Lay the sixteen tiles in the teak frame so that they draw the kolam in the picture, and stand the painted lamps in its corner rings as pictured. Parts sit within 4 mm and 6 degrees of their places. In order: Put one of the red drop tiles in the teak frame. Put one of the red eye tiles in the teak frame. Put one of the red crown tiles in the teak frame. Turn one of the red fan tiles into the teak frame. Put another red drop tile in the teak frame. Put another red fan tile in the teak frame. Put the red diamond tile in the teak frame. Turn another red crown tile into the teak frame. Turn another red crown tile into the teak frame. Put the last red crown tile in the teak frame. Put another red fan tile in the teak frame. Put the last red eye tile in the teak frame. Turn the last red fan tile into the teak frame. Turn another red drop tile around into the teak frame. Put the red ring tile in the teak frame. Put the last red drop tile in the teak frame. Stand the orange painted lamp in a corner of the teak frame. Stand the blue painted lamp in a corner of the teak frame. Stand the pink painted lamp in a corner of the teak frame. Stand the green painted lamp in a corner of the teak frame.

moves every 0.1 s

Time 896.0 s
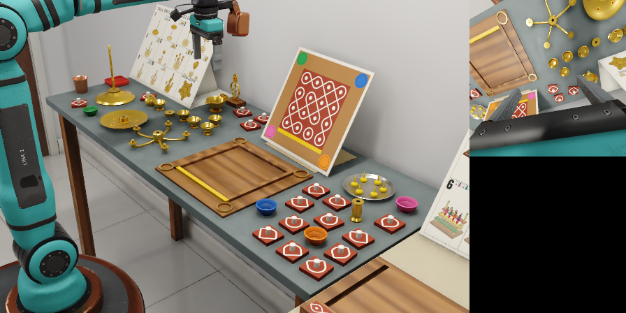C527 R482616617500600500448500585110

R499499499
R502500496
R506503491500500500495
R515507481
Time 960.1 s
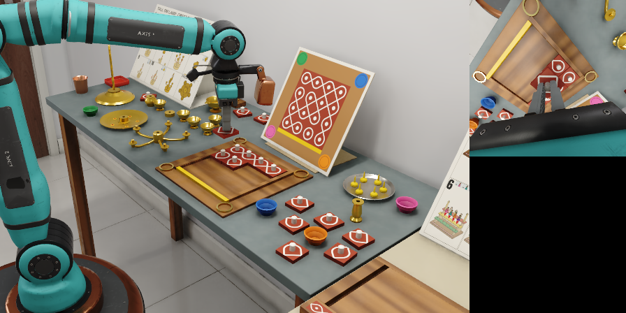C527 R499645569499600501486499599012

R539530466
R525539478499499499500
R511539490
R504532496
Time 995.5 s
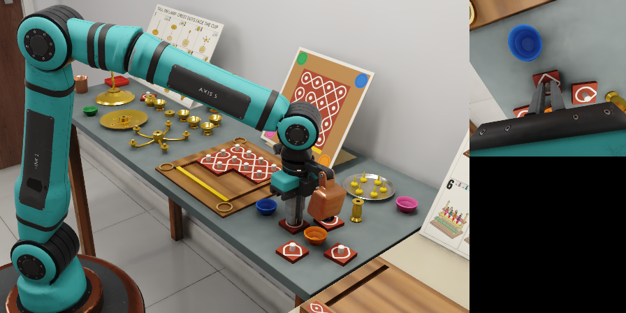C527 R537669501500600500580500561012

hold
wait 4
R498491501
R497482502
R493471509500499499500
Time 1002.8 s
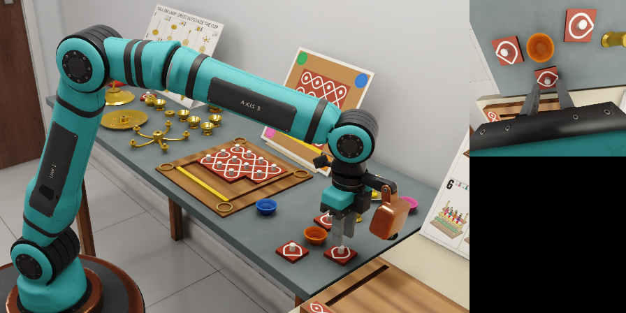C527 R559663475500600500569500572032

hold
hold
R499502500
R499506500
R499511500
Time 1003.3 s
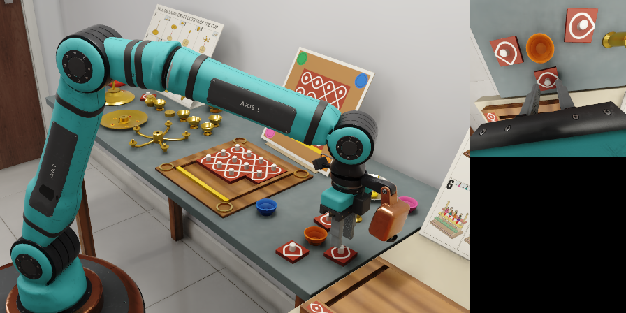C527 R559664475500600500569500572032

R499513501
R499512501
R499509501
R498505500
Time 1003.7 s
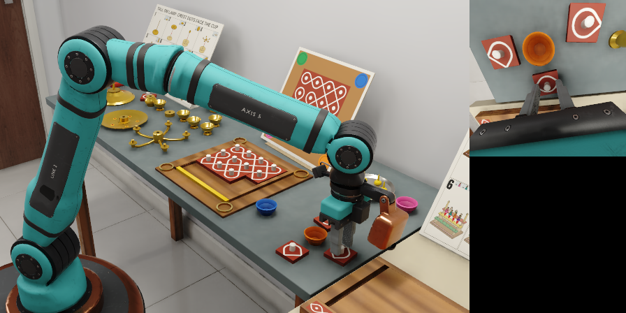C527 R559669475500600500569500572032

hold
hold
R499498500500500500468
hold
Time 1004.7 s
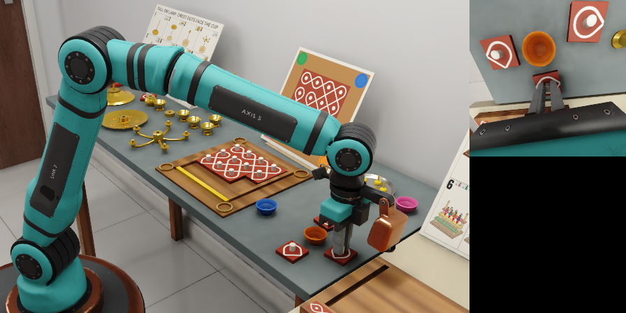C527 R559669475500600500569500572011

R494472508500501500500
R487467516
R475470532500502500500
R465478547500502500500
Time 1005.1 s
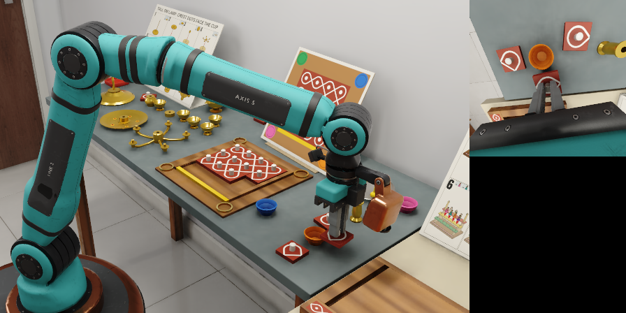C527 R555660480500600500570500571011

R457488558500503500500
R454494561500503500500
R453498562501503500500
R453499563501503500500
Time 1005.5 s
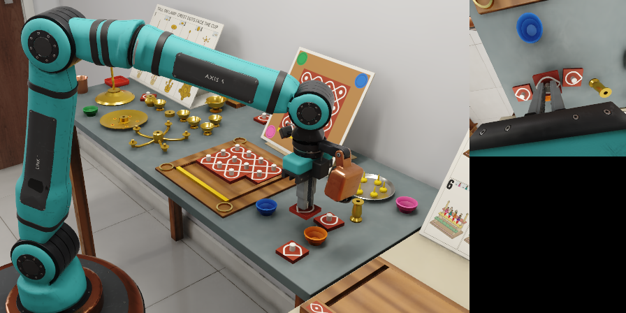C527 R540657500500600499573500569011

R454499563501503500500
R453499563501503500500
R453499562501503500500
R454499561
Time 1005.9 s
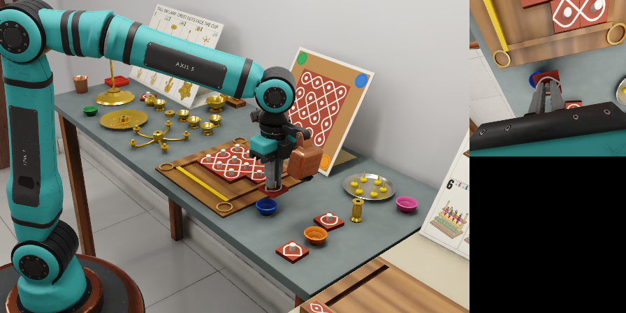C527 R524657522500600500575500566011

R458502556501502500500
R464506549501502501500
R474511536
R483513523
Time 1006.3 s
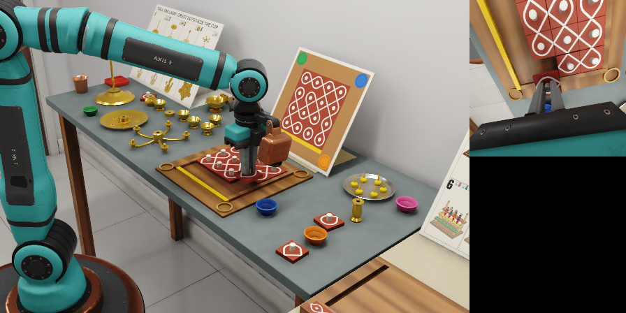C527 R510659539500600500577500564011

R492513511
R496510504500500500500
R499506501
R499503500
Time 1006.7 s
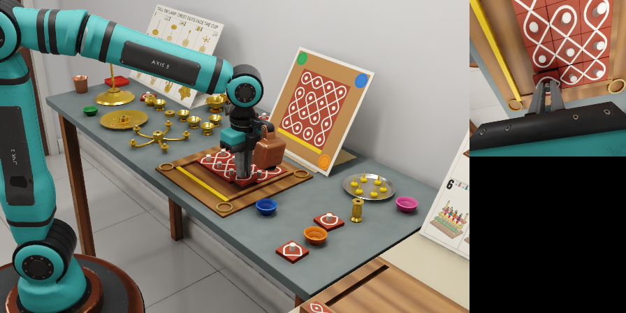C527 R508663542500600500577500564011

hold
R499500500
hold
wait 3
R499500500
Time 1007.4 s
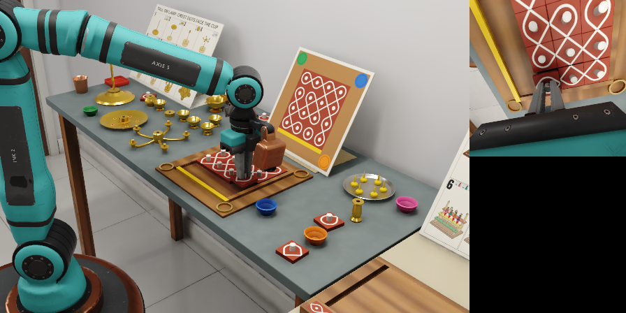C527 R508664542500600500577500564011

R499502500
R499503500
R499503501
R499504501
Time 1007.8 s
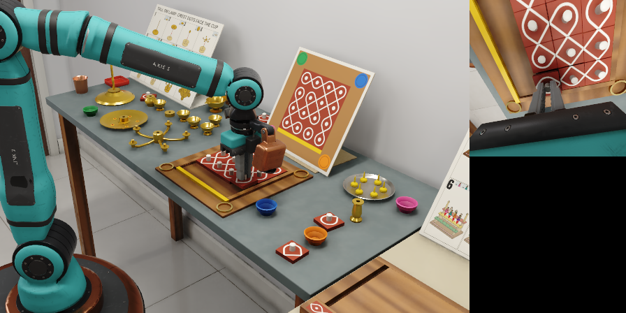C527 R508665542500600500577500564011

R499505502
R499505501
R499505501
hold
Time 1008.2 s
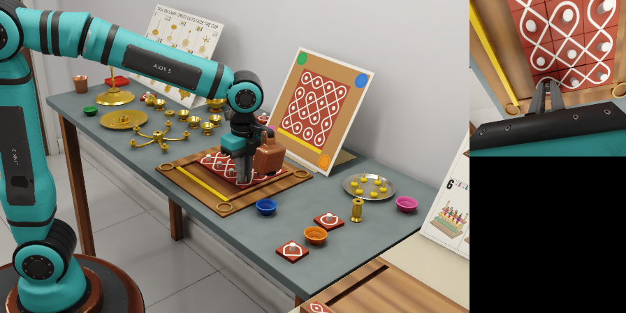C527 R509667543500600500577500564011

hold
hold
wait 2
R499499500500501499521
hold
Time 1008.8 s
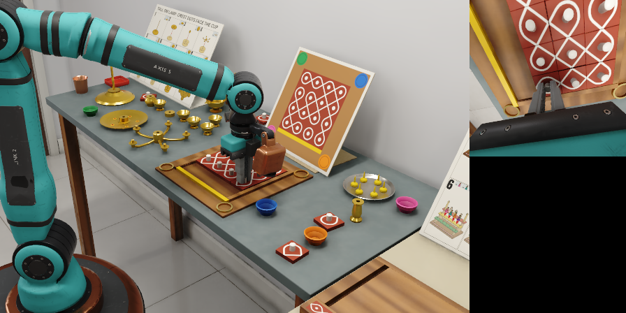C527 R509668543500600500577500564015

hold
R499499500500500500500
hold
hold
R499492500500496500500
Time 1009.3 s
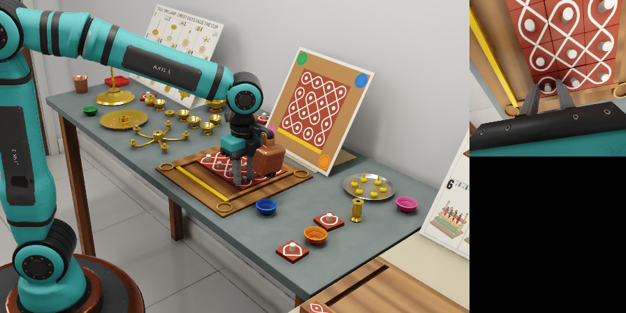C527 R509668543500600500577500563032

R500484499500492500500
R502475491500484500500
R506473481500476500500
R513477462500467500500
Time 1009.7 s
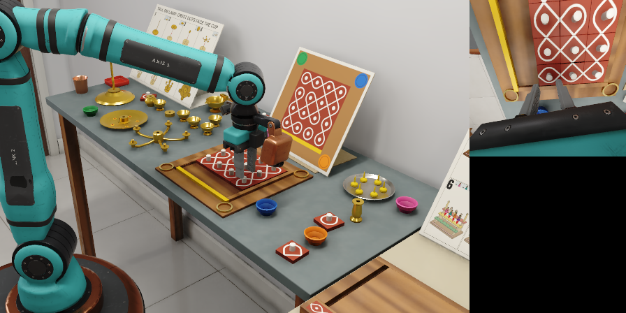C527 R510660539500600500562500578032

R519484446500460500500
R524492434500455500500
R525496429500453500500
R526499428499453500500
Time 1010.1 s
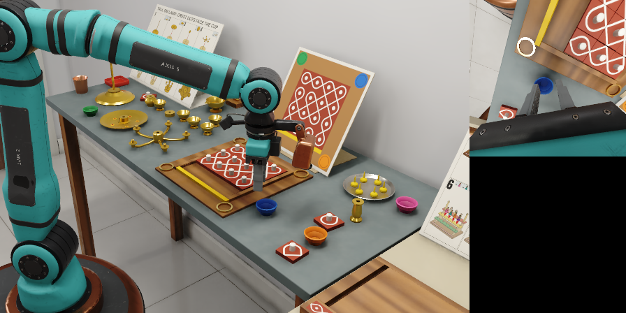C527 R519657516500600501513499599032

R526499427499453499500
R526499428499453499500
R524499429500454499500
R522501436499459500500
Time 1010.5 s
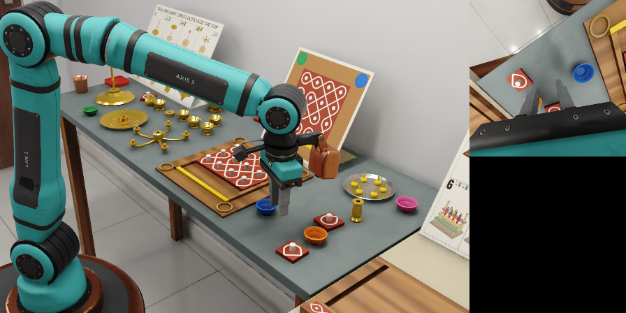C527 R528657491500600501457499590032

R519504445499466500500
R514508460499476500500
R509510473499484500500
R504510487
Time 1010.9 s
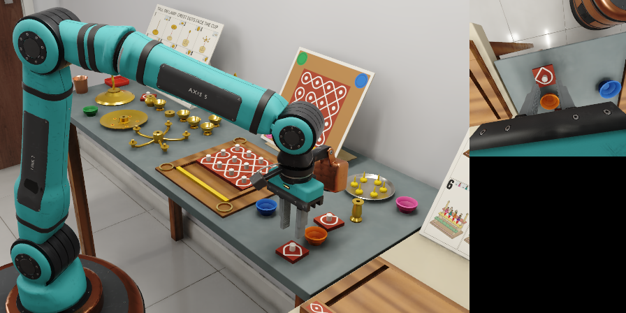C527 R534661477500600500433500574032

R501508495
R499505499
R499503500500500499500
hold
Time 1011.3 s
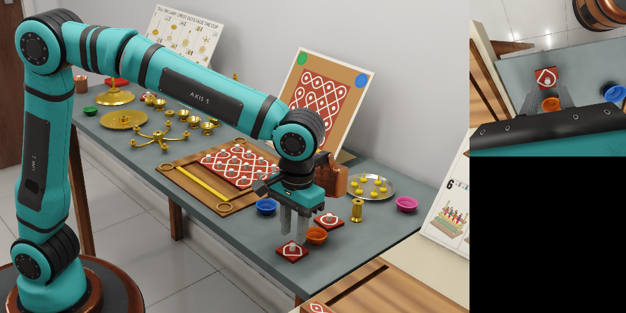C527 R534663476500600500432500574032

hold
hold
R499502500
R499506500
R499511500
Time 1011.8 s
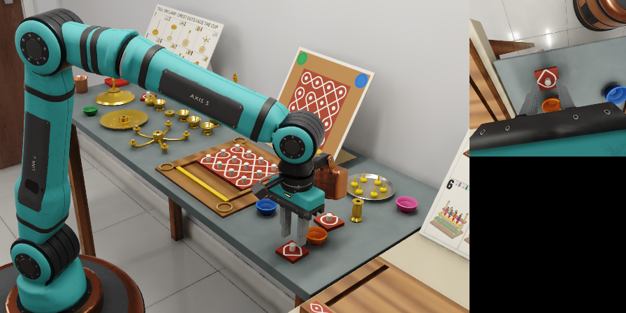C527 R534665476500600500432500574032

R499514500
R499513500
R499509500
R498504500
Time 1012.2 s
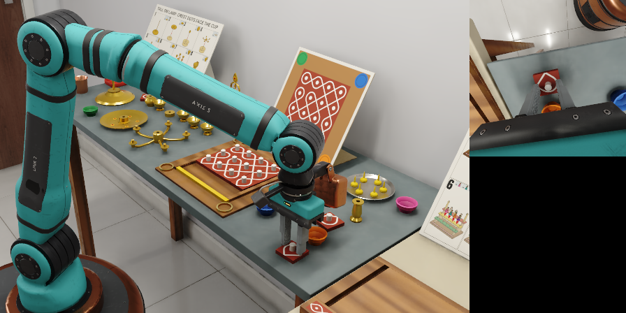C527 R534669476500600500432500574032

hold
hold
R499499500500500500468
hold
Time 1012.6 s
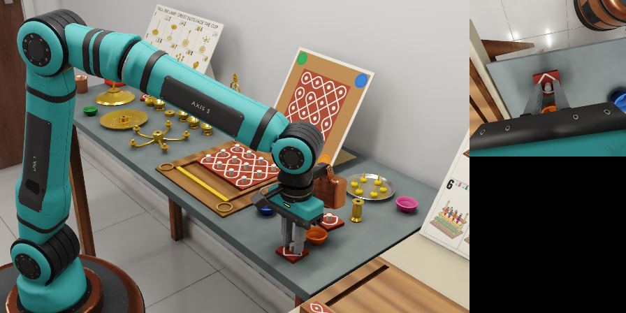C527 R534670476500600500432500574013

hold
hold
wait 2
R499492501500498500500
R498484502500496500500
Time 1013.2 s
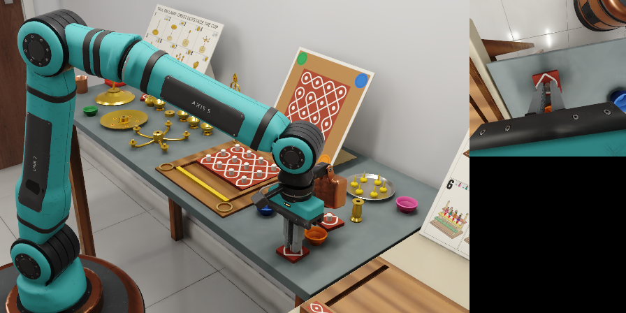C527 R534669476500600500431500573011

R495473507500492500500
R489467514500488500500
R479470530500483500500
R469478544500479500500
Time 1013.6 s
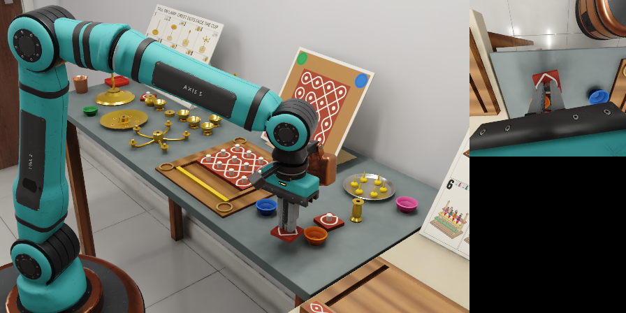C527 R530659483500600500421500561011

R462488556500474500500
R459494560500471500500
R458498562501469500500
R457499562501469500500
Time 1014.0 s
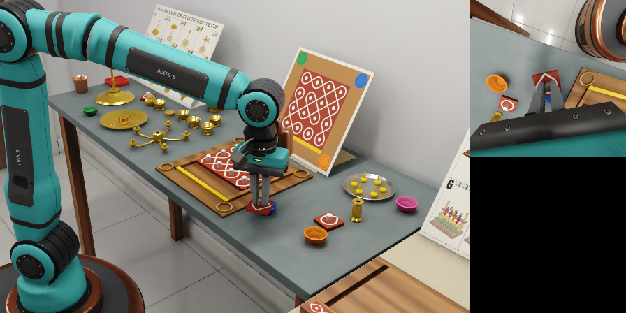C527 R516657503500600499405501530011

R457499562501468500500
R457499562501468500500
R457499563501468501500
R457499563501468501500
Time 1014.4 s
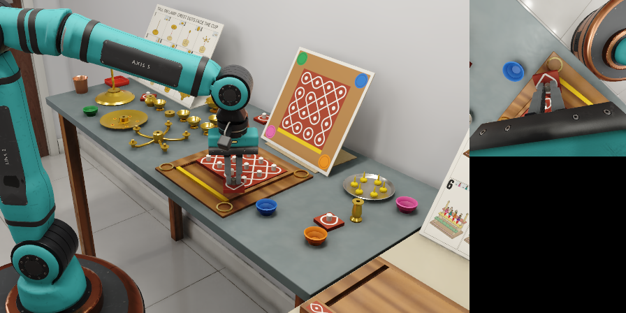C527 R501657525500600500400500491011

R458499563501468501500
R458499562501469500500
R458499562501471500500
R459500560501474500500
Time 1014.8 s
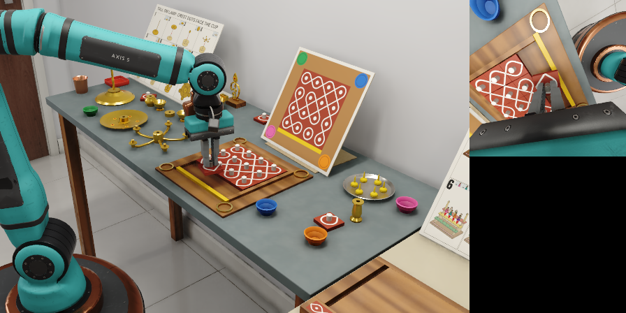C527 R486657547501600499411500455011

R463503554501478501500
R469507546501482501500
R478511532501488501500
R486514520501492500500
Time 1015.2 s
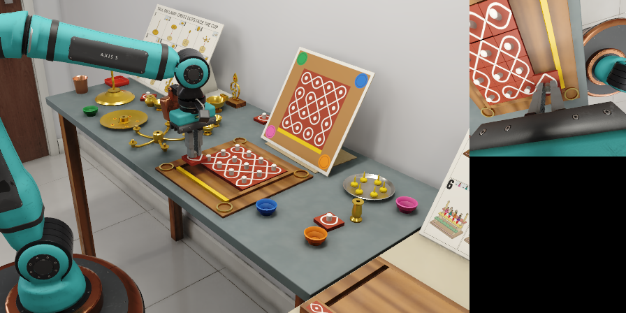C527 R476660561500600499422500438011

R493513509
R497510504
R499506500
hold
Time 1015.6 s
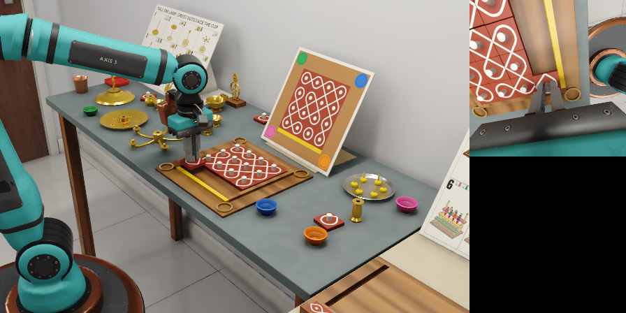C527 R475664563500600500423500436011

R500501499
hold
hold
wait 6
R499500499
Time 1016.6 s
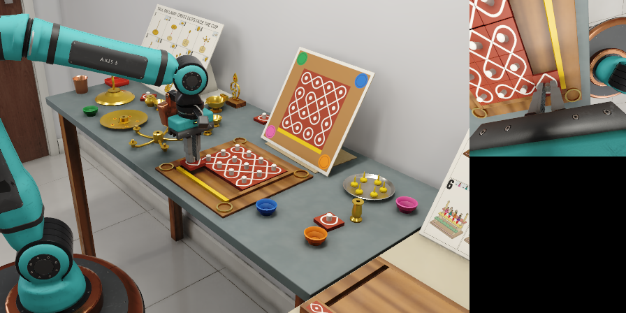C527 R475664563500600500423500436011

R499502500
R499503500
R500503501
R500503501
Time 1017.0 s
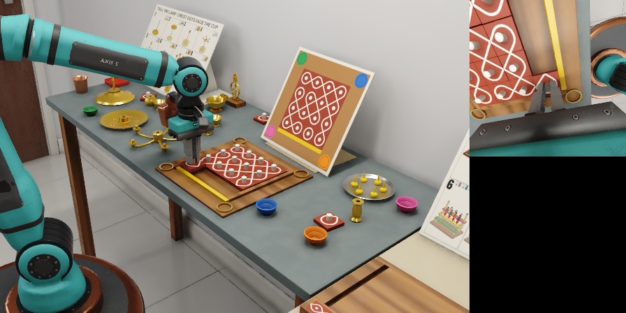C527 R475665563500600500423500436011

R499504501
R499505500
R499506500
hold
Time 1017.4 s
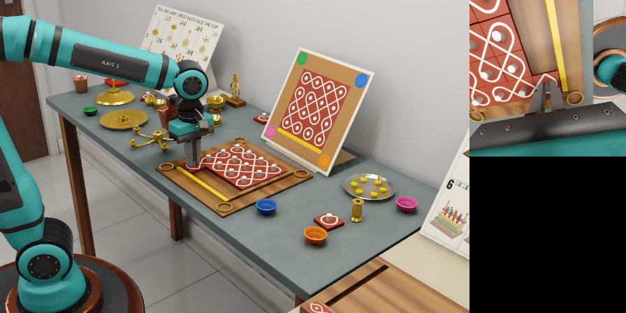C527 R475667563500600500423500436011

R499502500
hold
hold
R499500500500500500521
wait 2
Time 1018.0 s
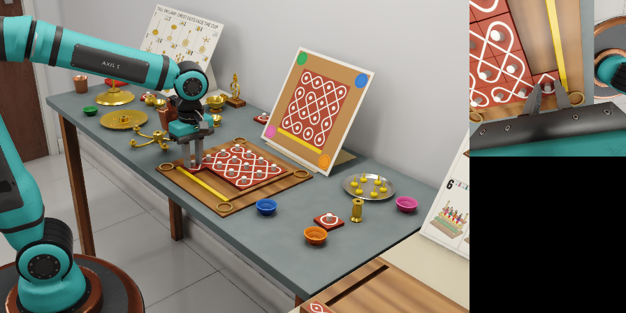C527 R475668563500600500423500436033

hold
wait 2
R499492499500499500500
R500484501500498499500
R504475508500495498500
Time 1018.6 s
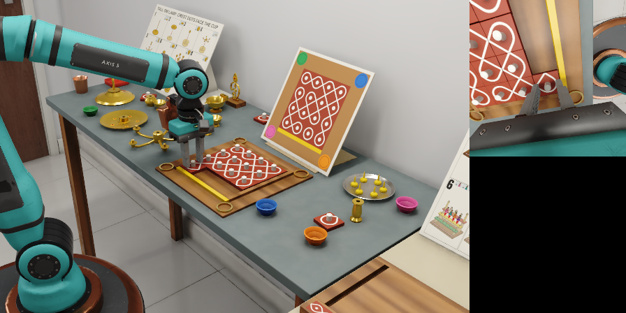C527 R475666563500600500423500436032

R510473518500493498500
R521477535500490497500
R530485550499488497500
R536492561499485495500
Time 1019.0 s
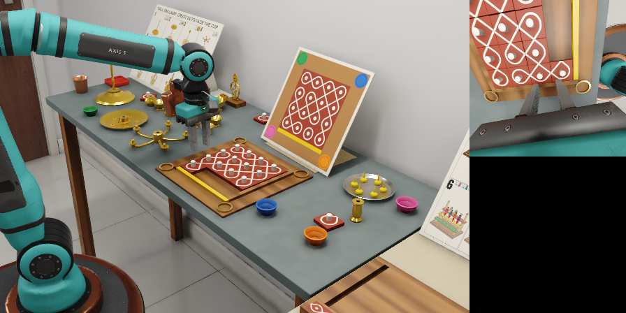C527 R481658574504600500431502428032

R538497565499483495500
R538498567500482494500
R539499567499481494500
R539499567499481494500
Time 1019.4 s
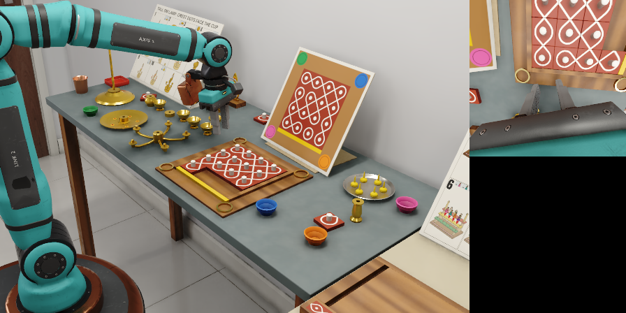C527 R494657597510600499448505415032

R539499567498481494500
R539499566498481494500
R538499565498481494500
R534499559498482494500
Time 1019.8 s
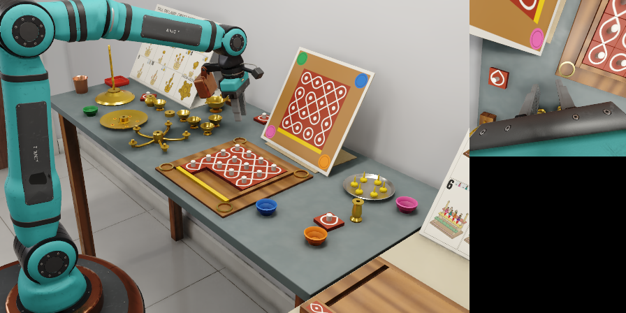C527 R508657621516599499469504405032

R530499552497482494500
R526499543497483495500
R523499537497485495500
R521501533498488496500
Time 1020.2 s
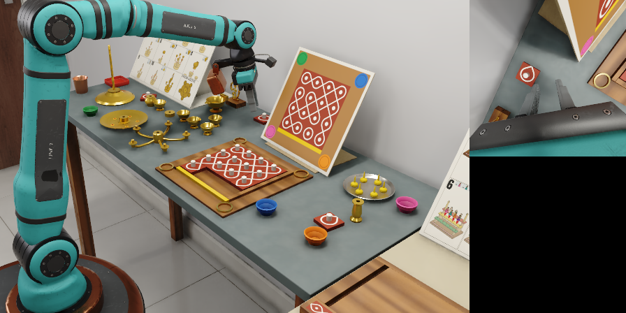C527 R518657637522597499489502401032

R519503531499490496500
R517507525499493497500
R514510518499495498500
R509510510
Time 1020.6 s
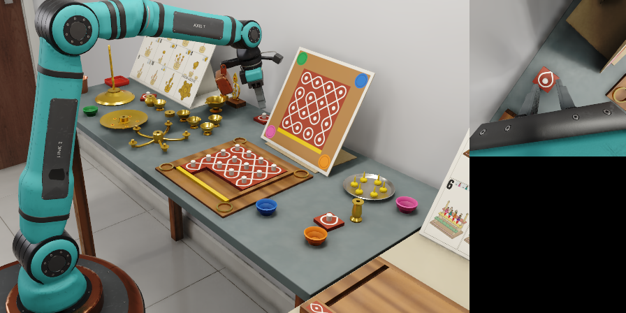C527 R524660647526597500499500400032

R505508504
R502505500
hold
R500501499
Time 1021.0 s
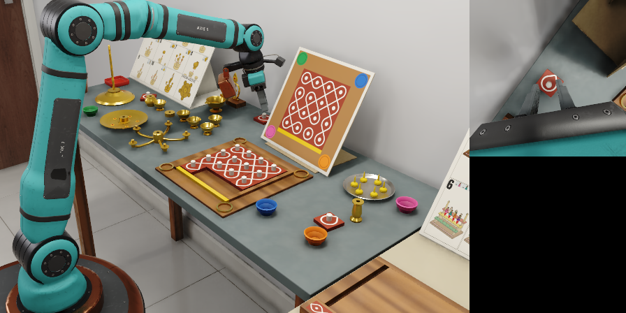C527 R526662648526596500500500400032

hold
hold
hold
R500502499
R500506499
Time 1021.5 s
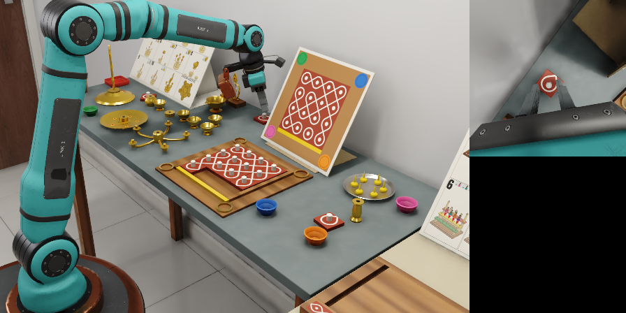C527 R526663648526596500500500400032

R500511499
R500514499
R500513499
R500510499
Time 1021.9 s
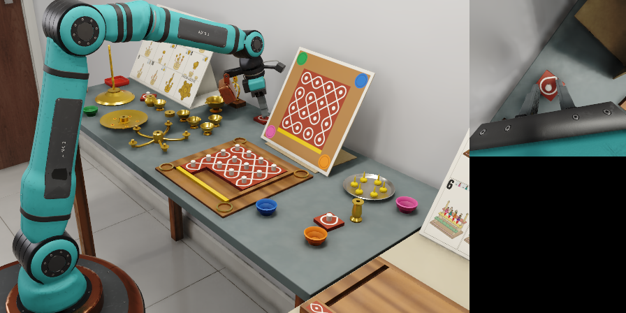C527 R526668648526596500500500400032

hold
hold
R499499499
R499499499500500500468
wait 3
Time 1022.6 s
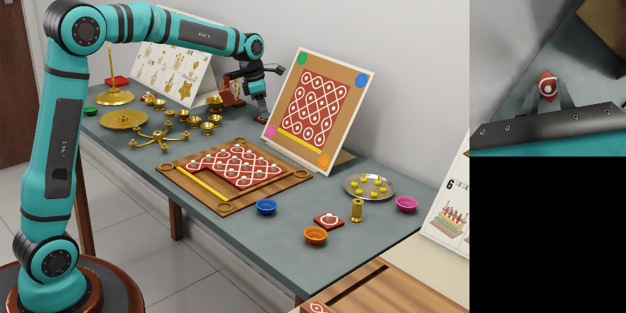C527 R526669648526597500500500400032

hold
hold
hold
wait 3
R498492499501503501500
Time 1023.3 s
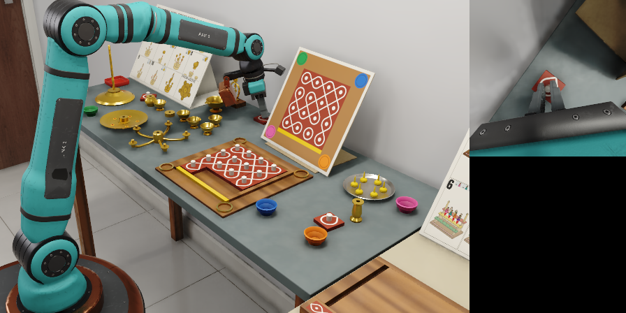C527 R526669648526597500500500400012

R495484499502507501500
R491475495504513502500
R487472490505520503500
R485475482507529505500
